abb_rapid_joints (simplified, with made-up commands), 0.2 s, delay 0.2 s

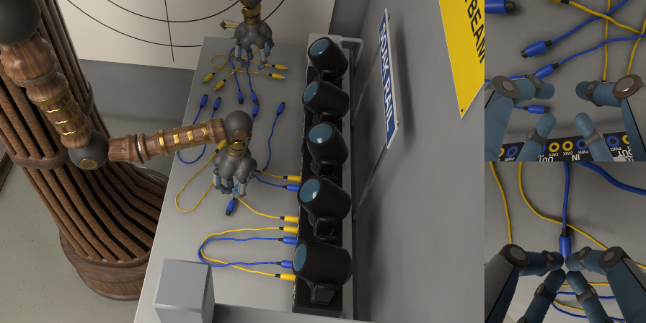R joints 42 3 -58 99 -4 -105 73, 531 -175 95, -3 -14 -99, 51 -85 10, 12, tips 0 -16 176, 14 0 175, 0 15 175, -13 0 175. L joints 87 39 -105 109 37 -91 -29, 545 353 158, 9 -2 -100, -58 82 -7, 43, tips 0 32 179, 31 0 178, 0 -31 178, -31 0 179. Torso joints 655. Base. Camera 632 -955 1391, -5 57 -82, 99 12 2
T_ROB_R: MoveAbsJ [42.4,3.3,-57.6,99.4,-4.5,-104.9,73.3], v10, fine, tool0;
T_ROB_R: g_MoveTo 11.9;
T_ROB_R: Set_thumb [0.0,-16.1,176.1];
T_ROB_R: Set_index [13.8,-0.1,175.2];
T_ROB_R: Set_middle [-0.1,15.4,174.9];
T_ROB_R: Set_ring [-12.6,0.1,175.1];
T_ROB_L: MoveAbsJ [87.3,39.5,-104.6,109.2,36.9,-90.7,-28.8], v10, fine, tool0;
T_ROB_L: g_MoveTo 43.4;
T_ROB_L: Set_thumb [0.0,31.7,179.0];
T_ROB_L: Set_index [31.4,0.0,178.5];
T_ROB_L: Set_middle [0.0,-31.3,178.4];
T_ROB_L: Set_ring [-31.3,0.0,178.7];
Set_torso [655.0];
Set_base [0.0,0.0,0.0];

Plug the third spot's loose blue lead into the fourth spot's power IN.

T_ROB_R: MoveAbsJ [42.2,2.0,-56.4,92.5,-5.4,-97.0,71.7], v150, fine, tool0;
T_ROB_R: g_MoveTo 21.2;
T_ROB_R: Set_thumb [0.0,-20.5,178.4];
T_ROB_R: Set_index [20.0,-0.1,178.4];
T_ROB_R: Set_middle [-0.1,20.3,178.8];
T_ROB_R: Set_ring [-19.8,0.1,178.8];
T_ROB_L: g_MoveTo 43.2;
T_ROB_L: Set_thumb [0.0,31.8,179.0];
T_ROB_L: Set_index [31.7,0.0,178.6];
T_ROB_L: Set_middle [0.0,-31.7,178.6];
T_ROB_L: Set_ring [-32.0,0.0,178.5];
Set_base [-0.1,0.0,0.0];
